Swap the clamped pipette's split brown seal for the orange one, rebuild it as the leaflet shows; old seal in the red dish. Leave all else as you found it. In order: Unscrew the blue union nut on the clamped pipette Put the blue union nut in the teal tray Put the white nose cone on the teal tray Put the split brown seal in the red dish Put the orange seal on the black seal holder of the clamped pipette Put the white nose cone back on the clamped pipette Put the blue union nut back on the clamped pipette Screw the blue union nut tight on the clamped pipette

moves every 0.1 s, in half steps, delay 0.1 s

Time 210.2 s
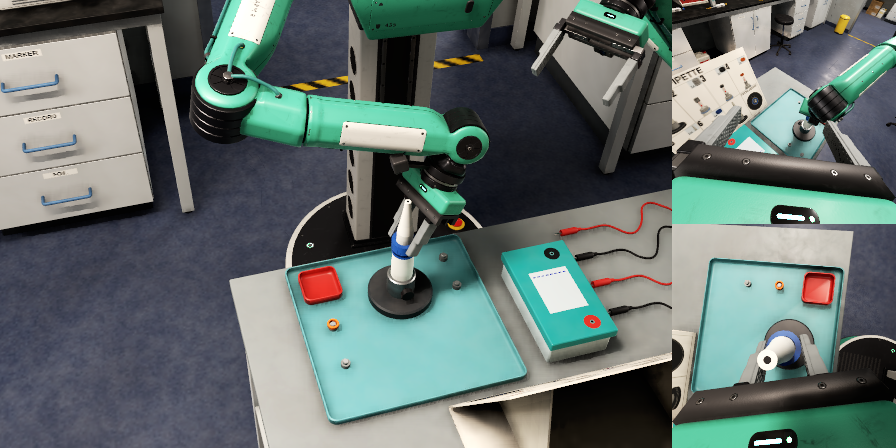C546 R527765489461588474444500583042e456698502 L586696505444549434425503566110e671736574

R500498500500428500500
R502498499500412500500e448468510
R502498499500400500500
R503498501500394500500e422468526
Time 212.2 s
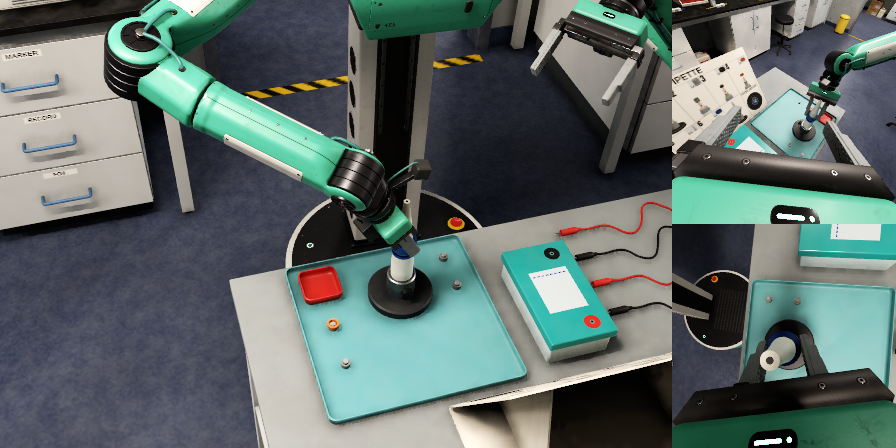C546 R528765491538588528560500420042e426688513 L586696505444549434425503566110e671736573

R496500506498394501500e584506461
R495500504498392501500
R495500504498392501500e586494468
R494500502499392498500e584482474
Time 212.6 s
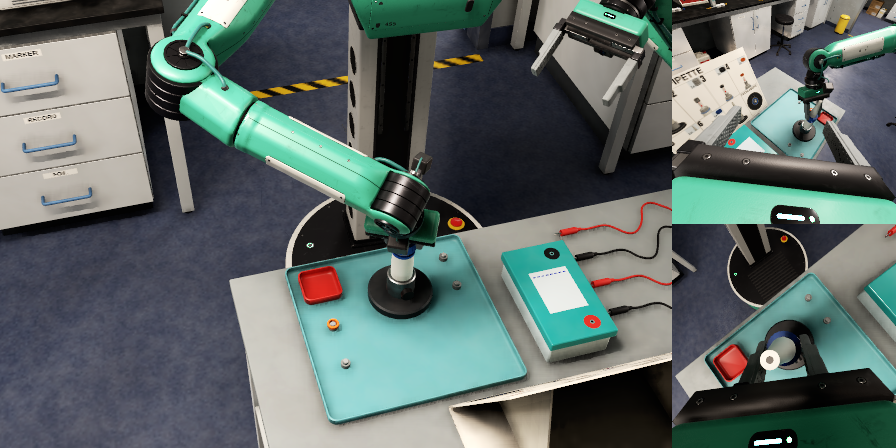C546 R527765491506588547599500488042e443690505 L586696505444549434425503566110e671736574

R494500502499402498500 Le499502498
R496500501499418498500e553486487
R496500501500440500500
R498500501499464498514
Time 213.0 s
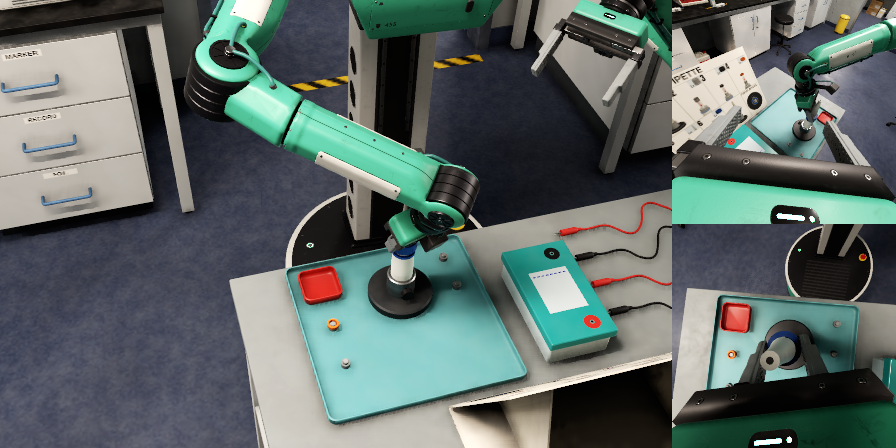C546 R527765491472588538581500559042e458686500 L586696505444549434425503566110e671736574

R499500503499482498513
R499500503
hold
hold
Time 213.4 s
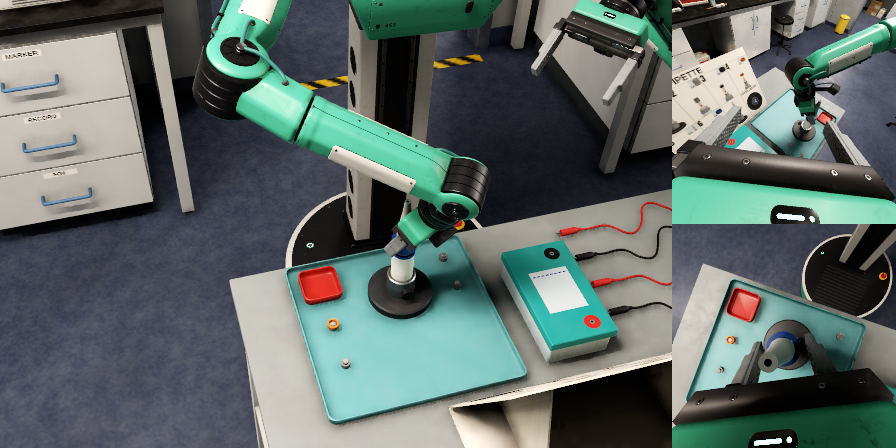C546 R526765491466588532569500572055e460685500 L586696505444549434425503566110e671736573

hold
hold
R499498503500512500500
R499498503500526500500
R501498502500550500500
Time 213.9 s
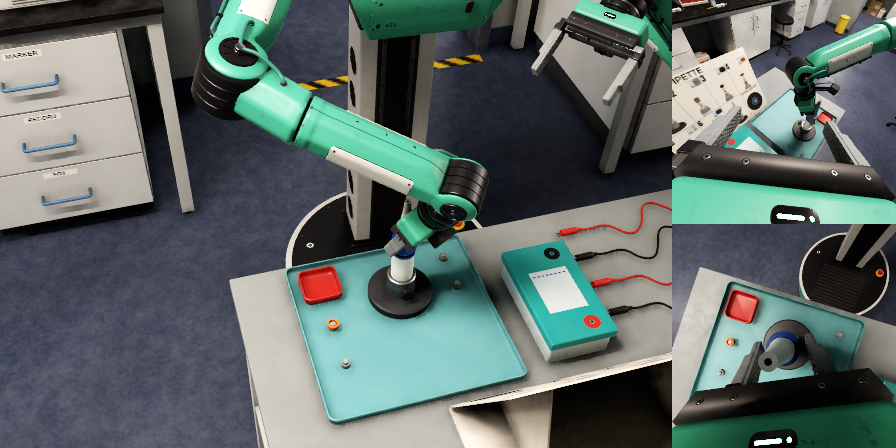C546 R527765491470588535576500565055e459686500 L586696505444549434425503566110e671736573

R501500504500572500500
R501500502500590500500e449506512
R503498501500602500500
R503496501499604498500
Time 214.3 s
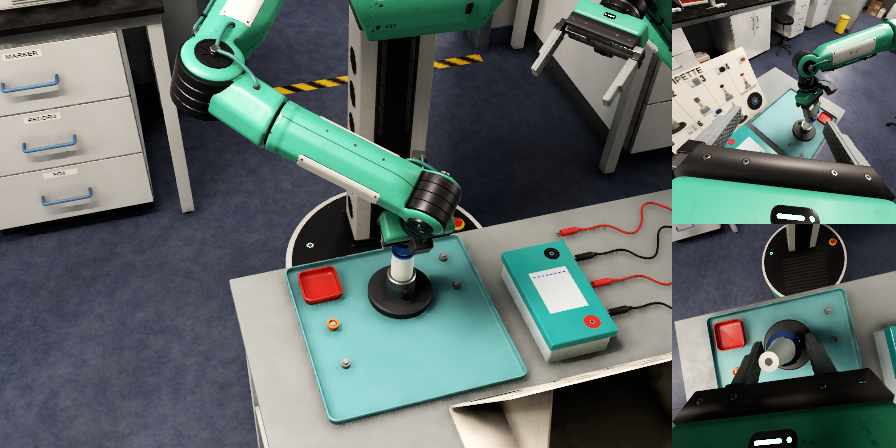C546 R527765491493588546599500514055e451687502 L586696505444549434425503566110e671736573

R503496501499606498500
R503498501500608500500e419500536
R503498501500608500500
R504500499499606498500e436484534 Le501500502
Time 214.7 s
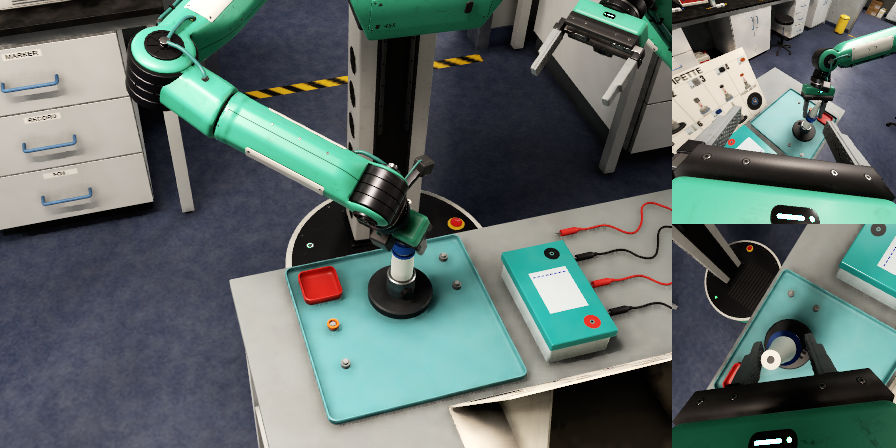C546 R528765491529589536578500437055e433688509 L586696505444549434425503566110e671736573

R502500499499602498500
R501496497500590500500e467464521 Le499502498
R502496499502576499500
R502498499500574500500e495464504
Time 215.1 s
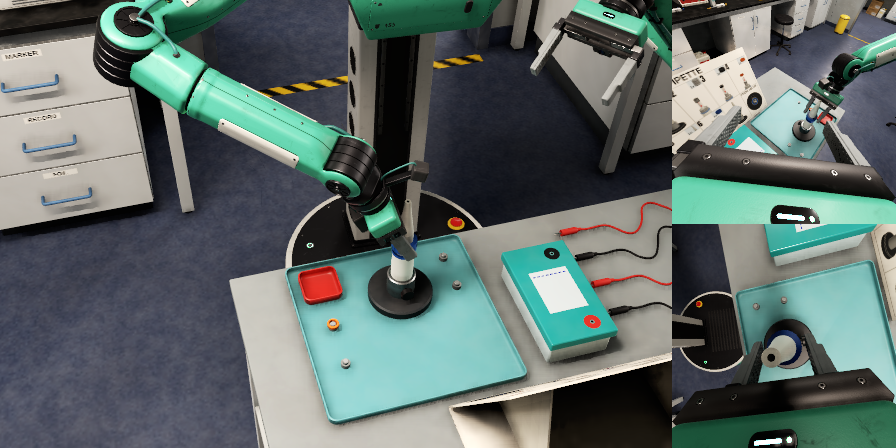C546 R528765490546589507517500401055e422682516 L585696505444549434425503566110e671736574

R500498500500570500500e506464498 Le500502500
R500498500500568500500
R498500501500568500500
R497498499500572500500
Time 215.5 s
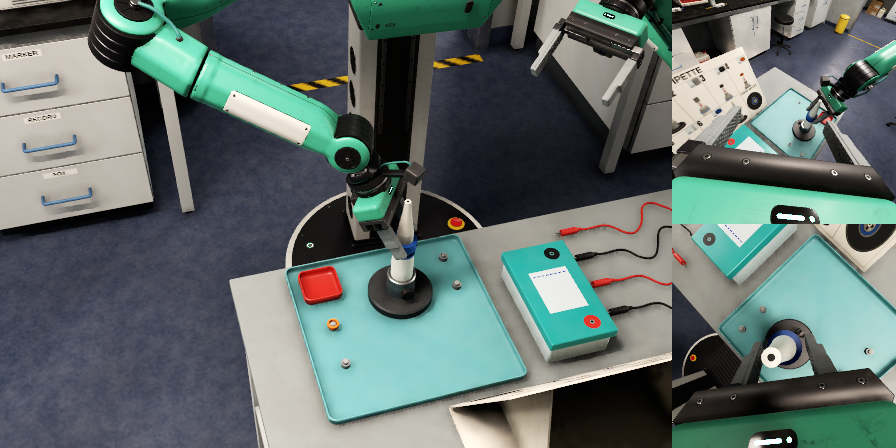C546 R529765490543588483464500407055e421676516 L586696505444549434425503566110e671736574

R497500497500578500500
R497498499500586500500e534536477
R497498499500596500500
R497500499500604500500e575530460
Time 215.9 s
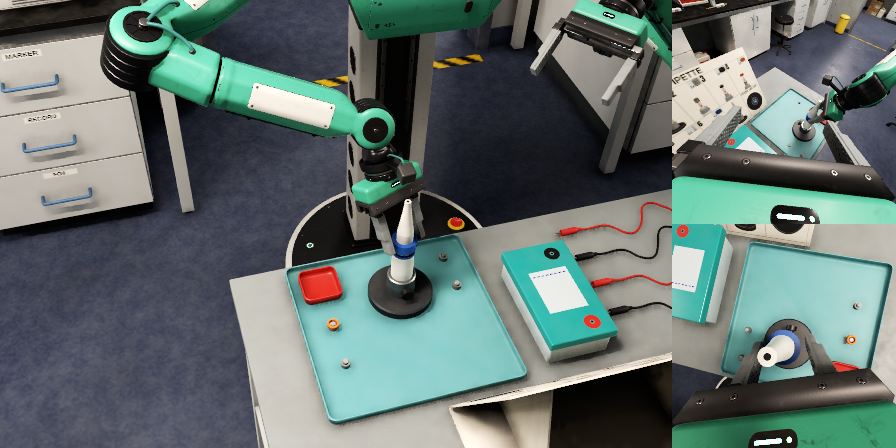C546 R528764489522588459411500454055e428685512 L585696505444549434425503566110e671736574

R496500501500608500500
R496498501498608501500
R495498504501608502500e586530468
R495500504501606502500
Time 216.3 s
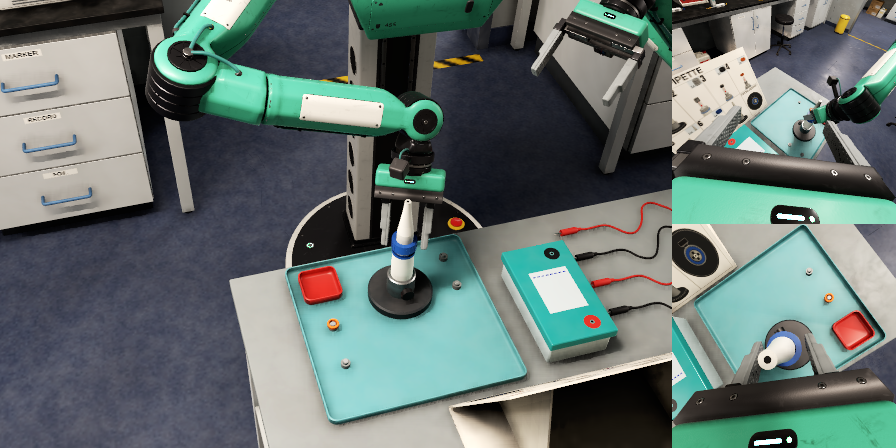C546 R527764489485588456406501534055e446692504 L586696505444549434425503566110e671736573

R496500506501594502500
R496498506500578500500
R495498504500554500500
R497500503501532502478
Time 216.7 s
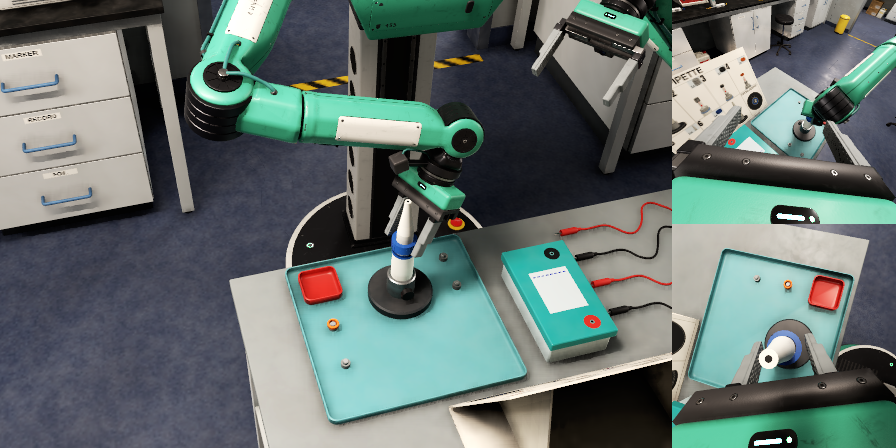C546 R527765489462588472442500581055e455698502 L586696505444549434425503566110e671736573

R499498503500516500500
hold
hold
R499498503500496500500
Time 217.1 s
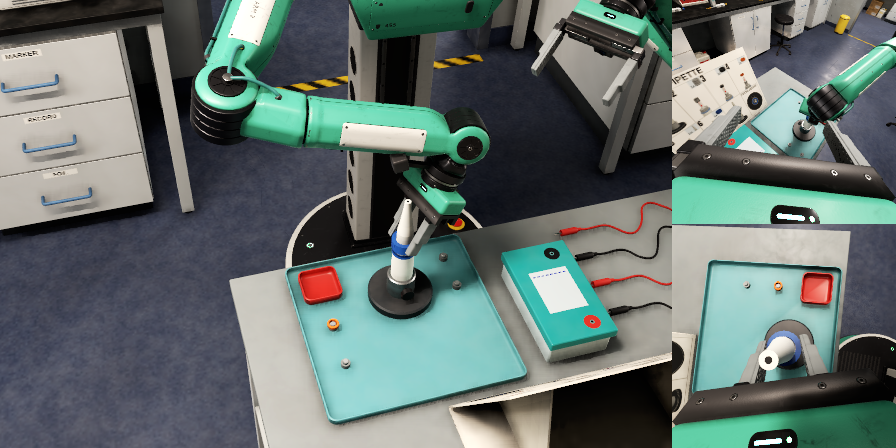C546 R527765489460588475448500585042e456699502 L586696505444549434425503566110e671736573

R501498502500488500500e499488498
R501498502500474500500
R500498500500452500500
R502498499500432500500
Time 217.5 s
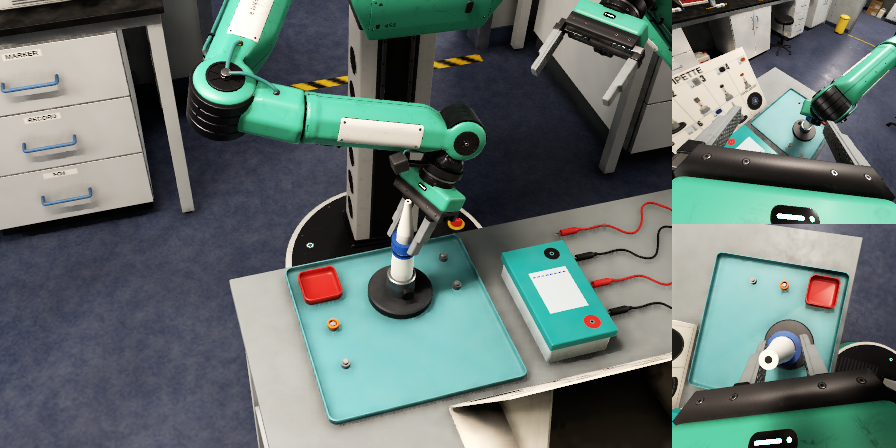C546 R527765489464588470435500576042e455697502 L586696505444549434425503566110e671736573

R502498499500414500500
R503498501500402500500e436466517
R503498501500398500500
R503498501500398500500e420470531
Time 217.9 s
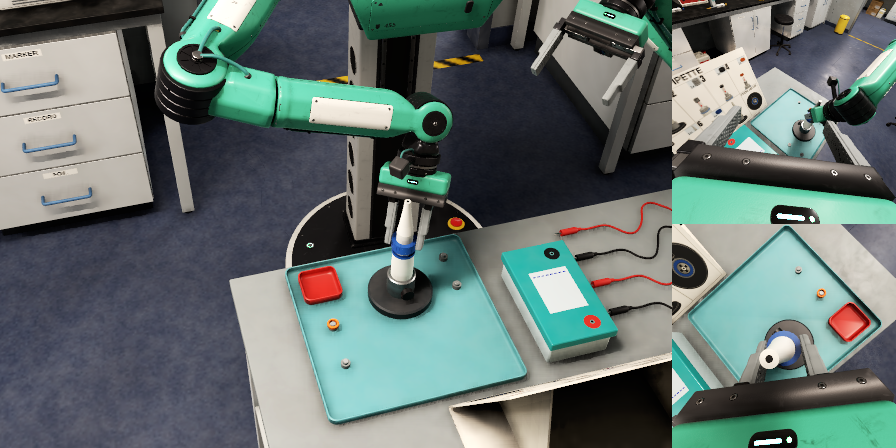C546 R527765489492588454402500517042e445691504 L586696505444549434425503566110e671736573

R503498503500396500500
R503498503500398500500e426468538 Le500500500
R504498505500400500500
R502498506500406500500e462448524
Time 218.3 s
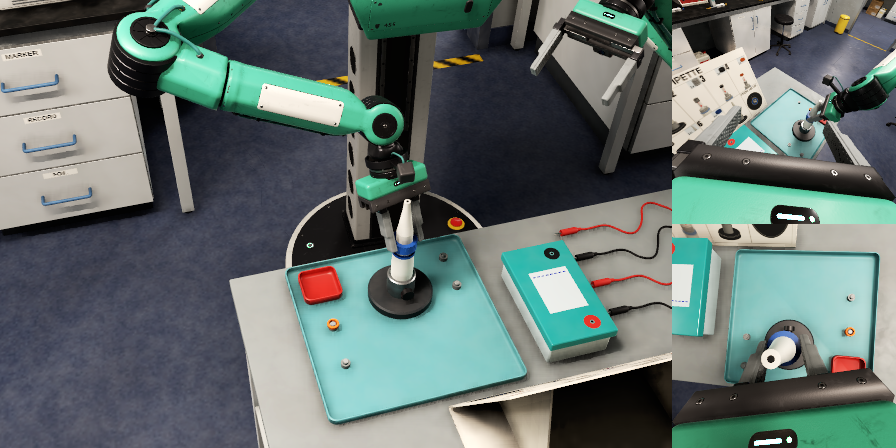C546 R528764489527588461419500442042e427684512 L585696505444549434425503566110e671736574

R502498506500418500500
R502498506500430500500e499456504
R499498504500434500500
R499498504500436500500
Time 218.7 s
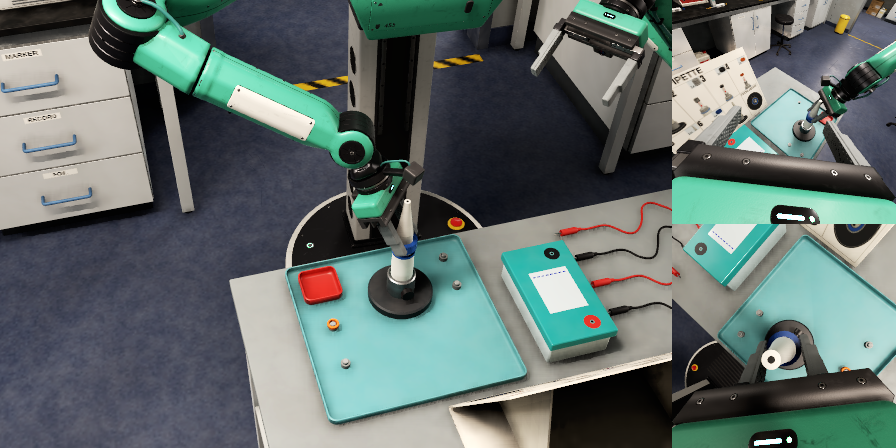C546 R529765490544588484467500406042e422674516 L586696505444549434425503566110e671736574

R499498504500436500500e496534499
R498498505500436500500e486572503
R498500505500428500500e497586499 Le500502500
R496500506500414500500
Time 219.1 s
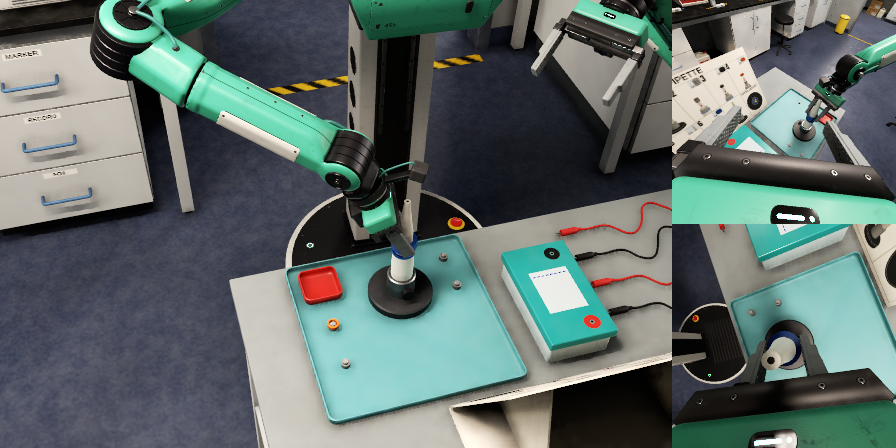C546 R529765490546588507516500401042e421680516 L586696505444549434425503566110e671736574

R496500506500404500500
R498500505501400502500
R495500504499396503500
R495500504498396501500
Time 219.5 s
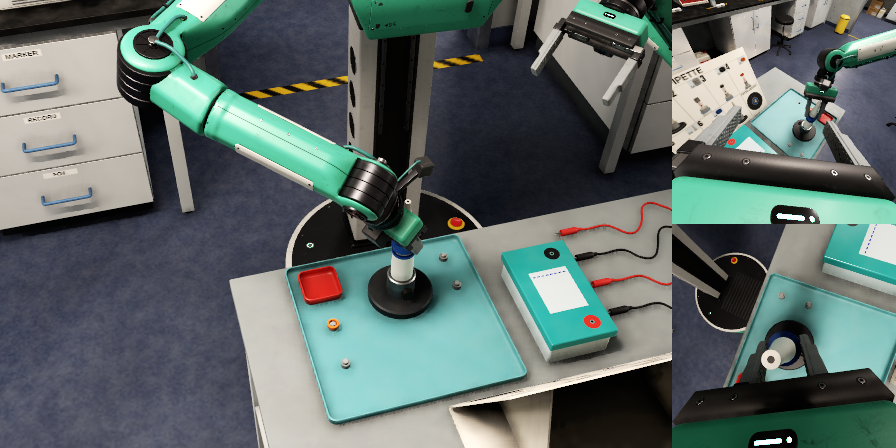C546 R528765491529588537579500439042e429689511 L586696505444549434425503566110e671736574

R494500502500396500500
R494498502500396500500e586494467
R494496500498402501500e580478473 Le497504499
R496496499498414501500
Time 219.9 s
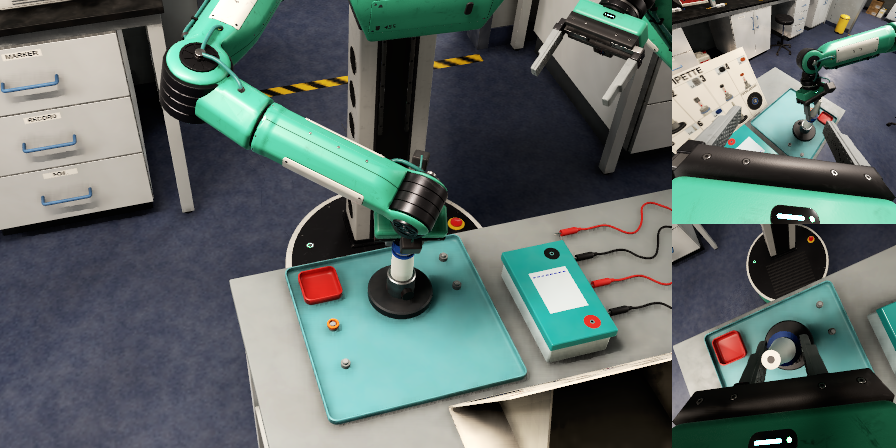C546 R527764491494588547599500513042e446690504 L586696505444549434425503566110e671736573

R496494501500432500500e550482486
R496496501500456500500 Le499504503
R498494501500476500500e518496496
R498498501498490501500 Le500498506
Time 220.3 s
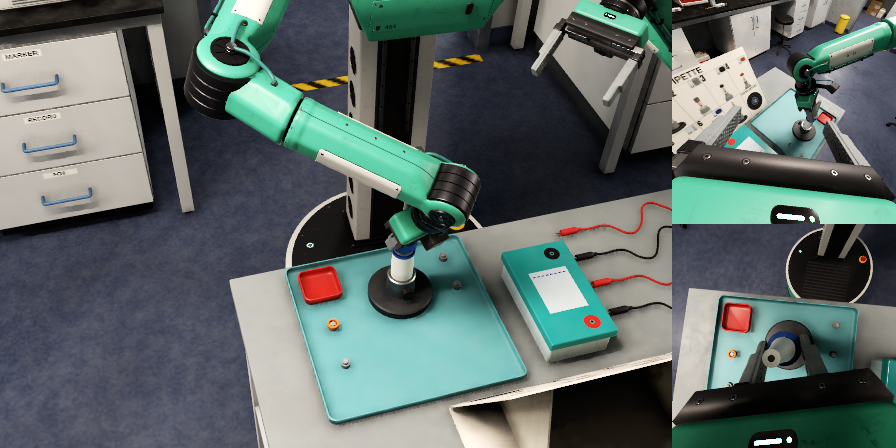C546 R527763491474588540583500555041e457686501 L586695505444549434425503566110e671736573

Re504506499
R500496500499500498500 Le501498504
R499500503
hold
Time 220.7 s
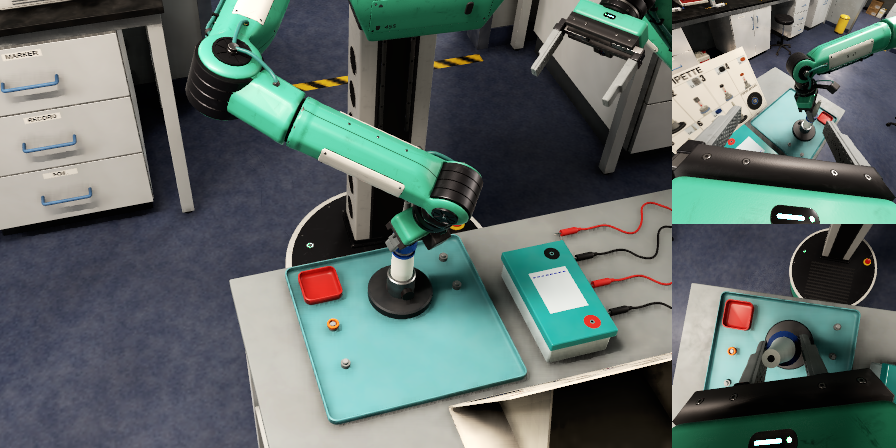C546 R527763490473588538582500557041e457685500 L586696505444549434425503566110e671736573

R499496504500504500500
R501480502500510500500
R499468503500518500500
R499456503500524500500
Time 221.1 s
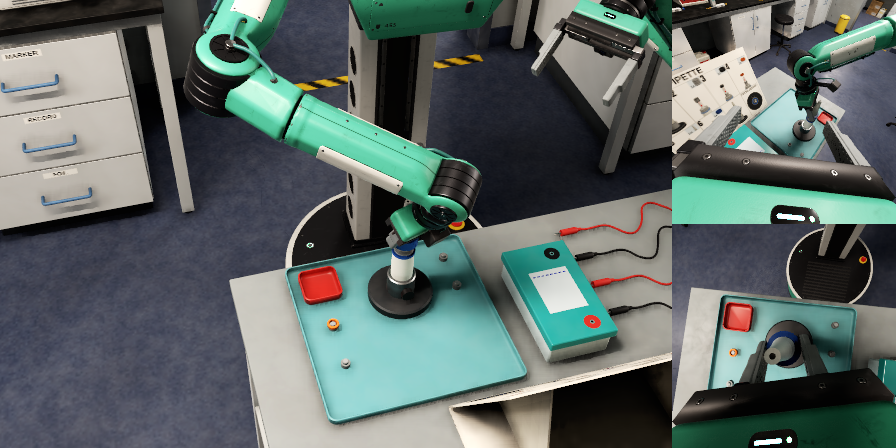C546 R527761491475588540585500553041e457685501 L586696505444549434425503566110e671736574

R501446502500532500500
R501436504500538500500
R499430503500542500500
R501422502500546500500
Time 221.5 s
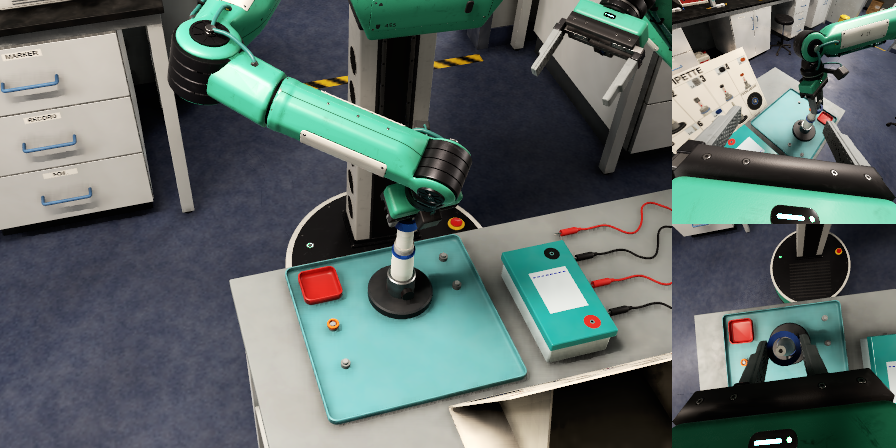C546 R527747491488589545597501524041e449678503 L586696505444549434425503566110e671736574

R501428502502542499500
R501448502502530499500
R499472503500518500500
R499488503
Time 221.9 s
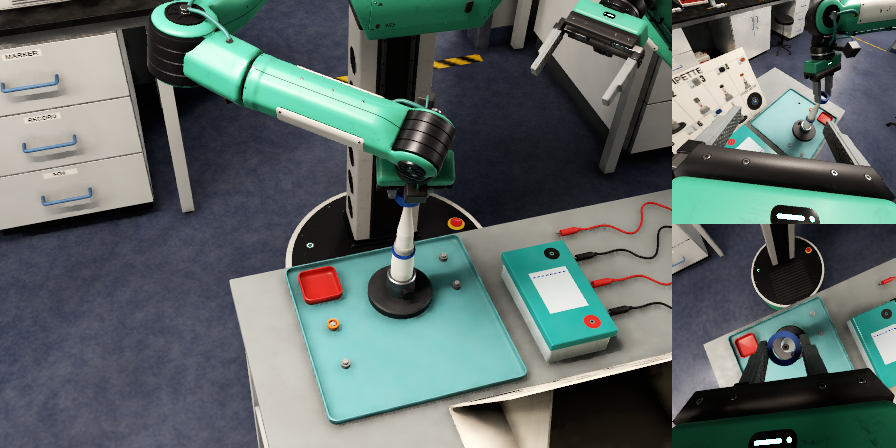C546 R527736491499588547600500502041e444675505 L586696505444549434425503566110e671736574

hold
hold
R501484502500512500500
R502468499500526500500
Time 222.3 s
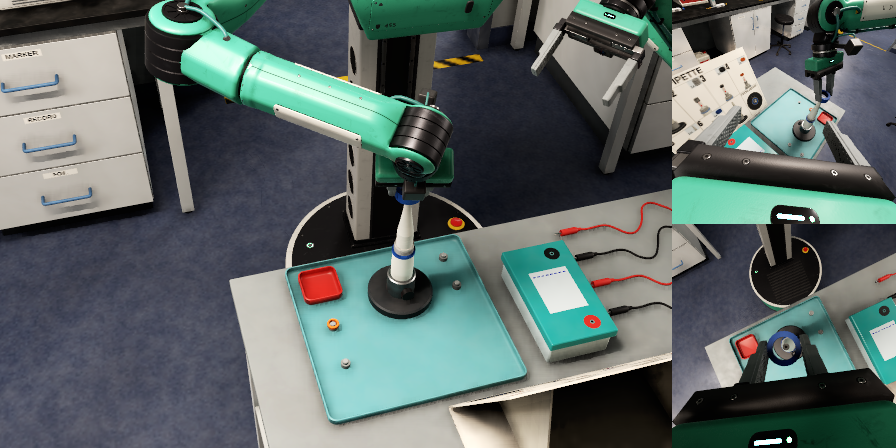C546 R527735491500588547600501499041e443674505 L586696505444549434425503566110e671736574

R506466487500542500500e484486508
R512478474500556500500e482490509
R518510457499564498500e487504505
R525544440499568498500
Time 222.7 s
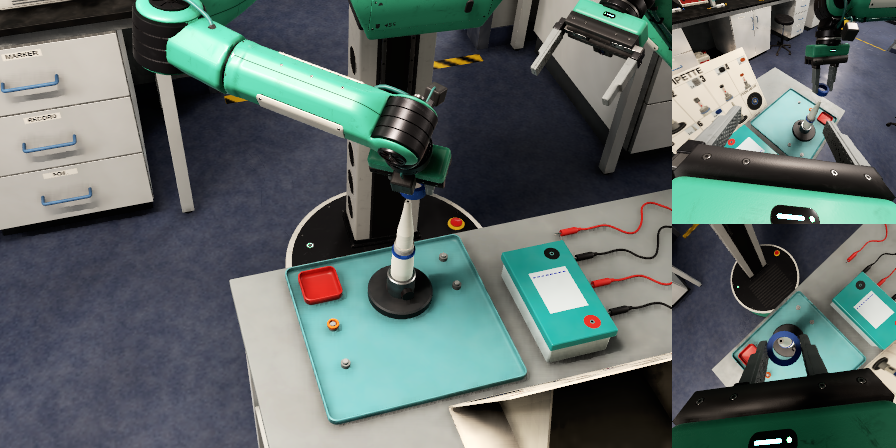C546 R530730486517589543593501463041e439671507 L586696505444549434425503566110e671736574

R528562432500566500500
R530570430500566500500
R530572430497568499500
R528570430497568499500e516524492
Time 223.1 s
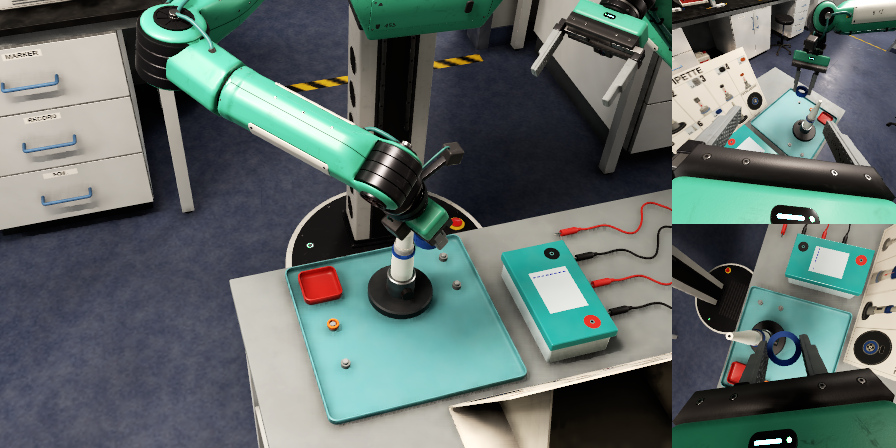C546 R536744471536588530563501422041e439677507 L586696505444549434425503566110e671736574

R526572431498568501500
R527572433498568501500
R523578441498566501500
R518582451498566501500
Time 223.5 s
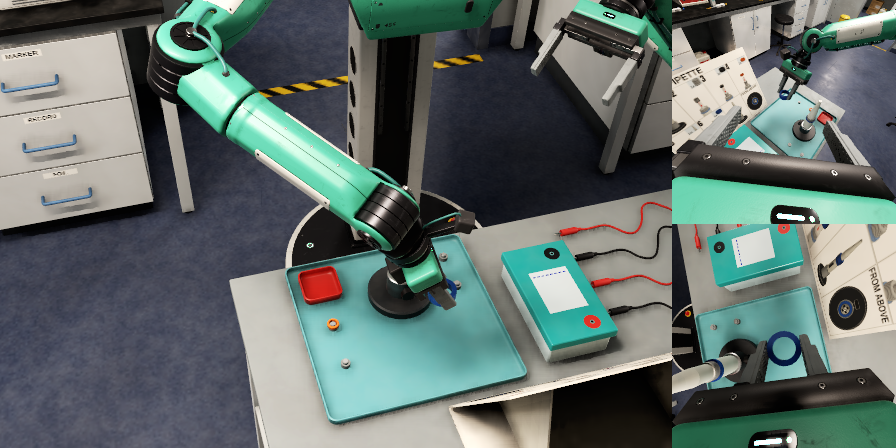C546 R542760456546589508516501401041e443682505 L586696505444549434425503566110e671736574

R511588466498568501500
R508592480497566499500e540500487
R503588490496560501500e550494486
R499584498499558503500e552506485
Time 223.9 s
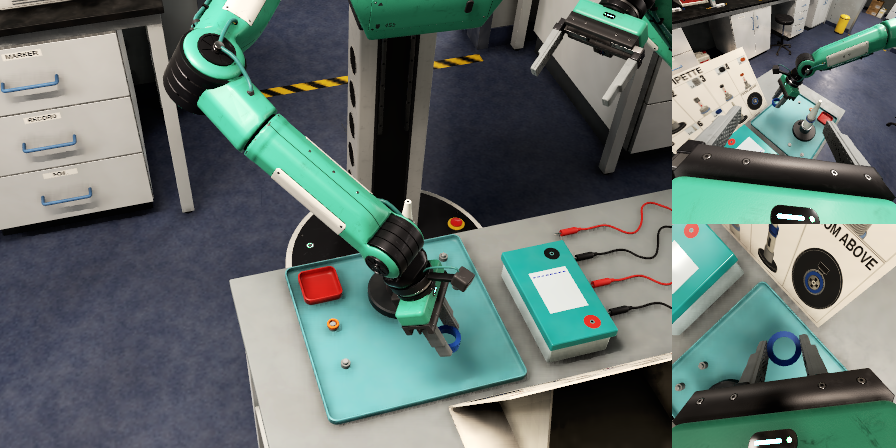C546 R544780449544588485466501406041e450685502 L586696505444549434425503566110e671736574

R499574503500548500500e540526492 Le496504495
R499562503498538501500e526544495
R497542503498524501500e511544500 Le499500504
R498528505500510500500e503534503
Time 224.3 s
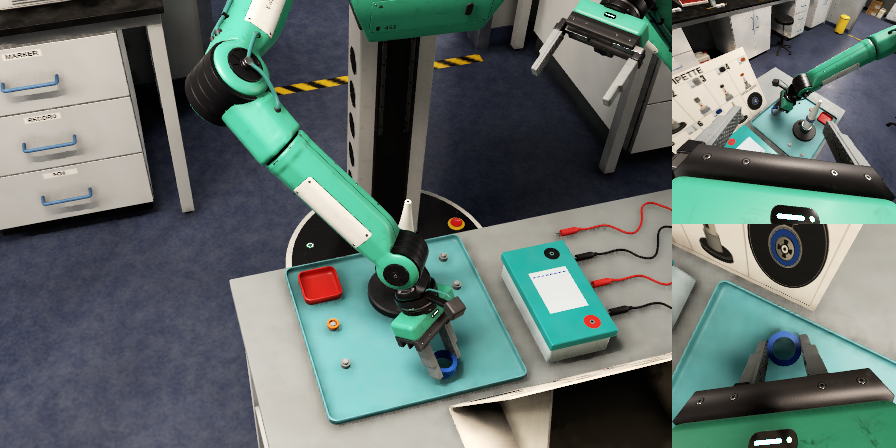C546 R544796449536589471437500422041e458689500 L586696505444549434425503566110e671736573

R498512501e504524501
R499506504
hold
hold
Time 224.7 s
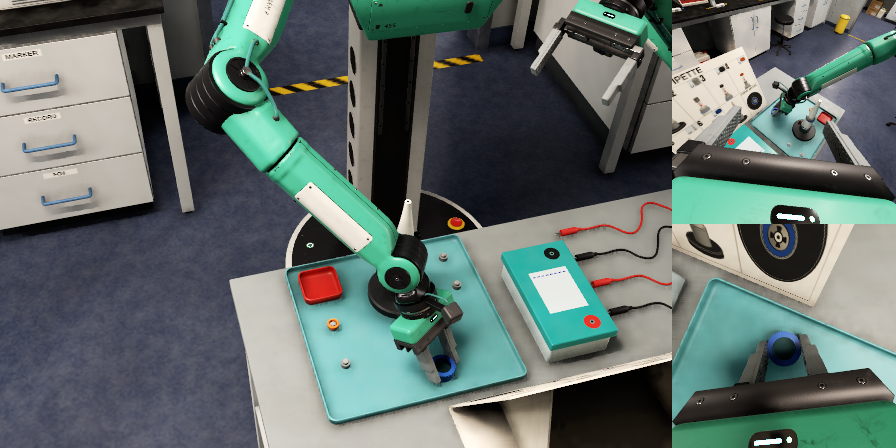C546 R544798448535588470435500424041e458693501 L586696505444549434425503566110e671736573

R499502503500500500517
hold
hold
R501500504
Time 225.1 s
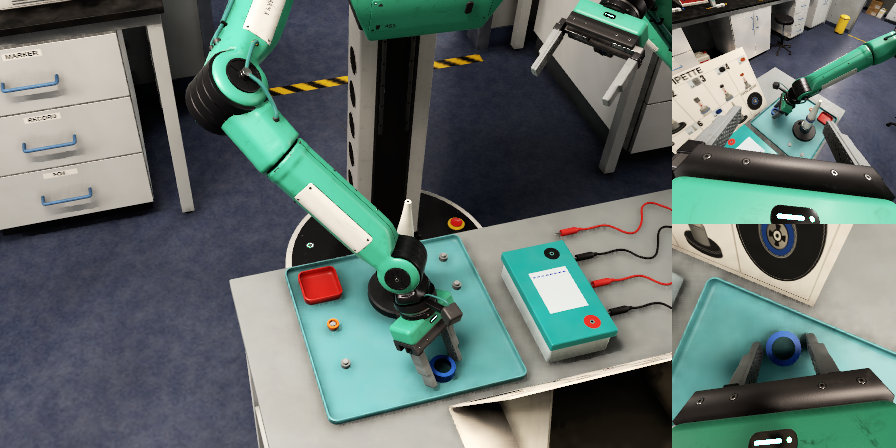C546 R544798448535589470435500424059e458693501 L586696505444549434425503566110e671736573

hold
R501490504
R501474502500502500500
R499444503500506500500
R499416503501510502500
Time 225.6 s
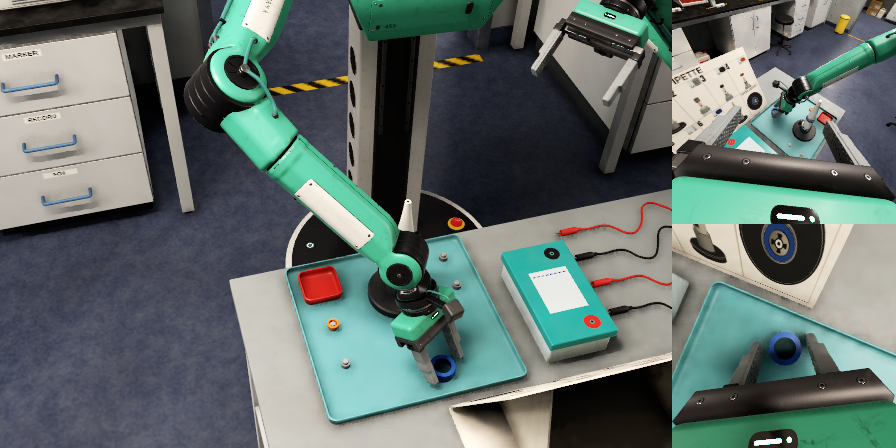C546 R544794448535589469434500425058e457692501 L586696505444549434425503566110e671736573

R499400503503512501500e488440502
R499396503503512501500e487438505
R496394508500512500500e484436508
R492398520501512502500e481438511
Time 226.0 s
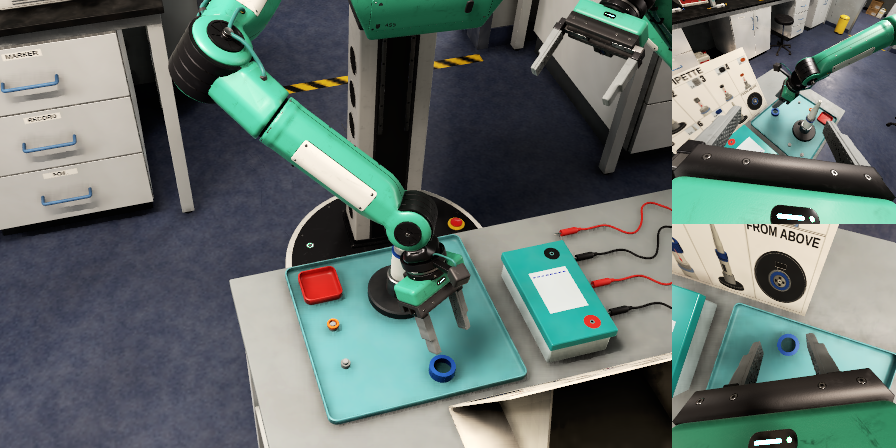C546 R544772449531589467427500431058e453679502 L586696505444549434425503566110e671736574

R485410540503512501500e476442515
R475424560503514501500e461450521
R467440578501514502500e460456523
R464454588501512502500e456464525
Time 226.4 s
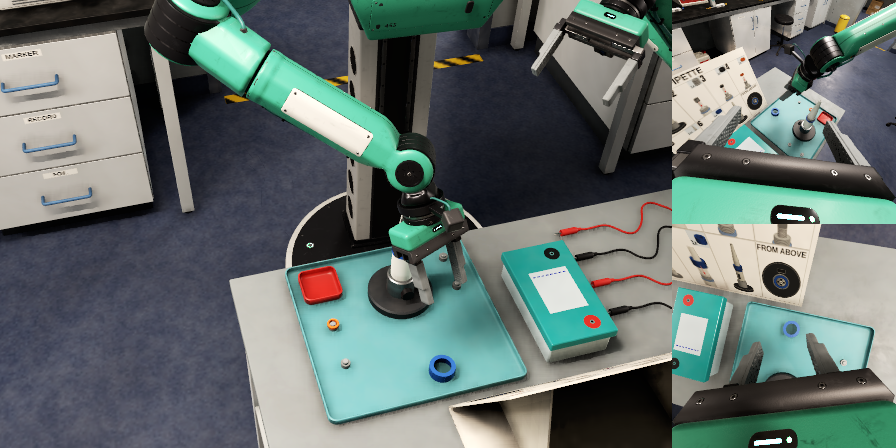C546 R539752461526590464420499440058e443663507 L586696505444549434425503566110e671736573

R463466592503512501500e456474525
R464468594503512501500e460474525
R462466595503512501500e463476526
R464466594503512501500e458480526
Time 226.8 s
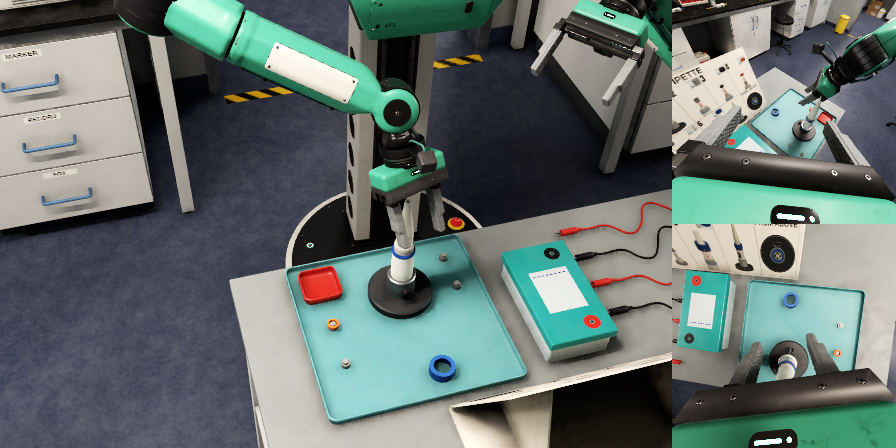C546 R532745478523590463415499447058e436658512 L586696505444549434425503566110e671736573

R466478593503512501500e467488521
R466498587503514501500e475498513
R476516562503512501500e492508503
R489530529503508501500e505516492
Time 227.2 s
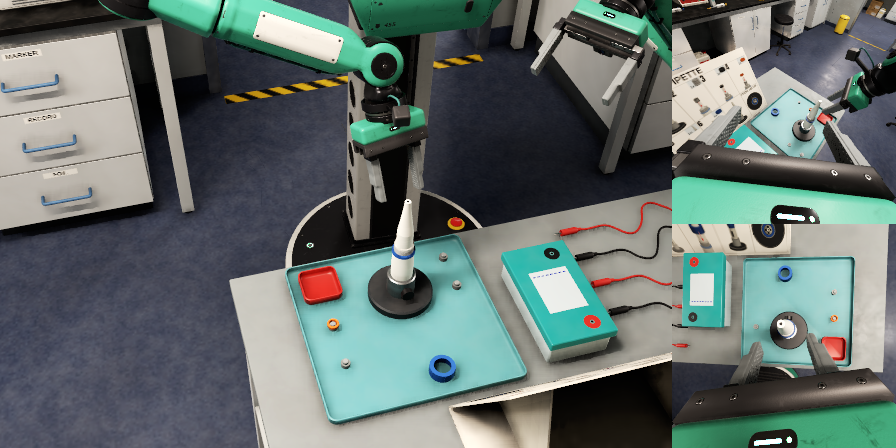C546 R524742497519590461410500455058e428655517 L586696505444549434425503566110e671736574

R497526510
R499512503
hold
hold
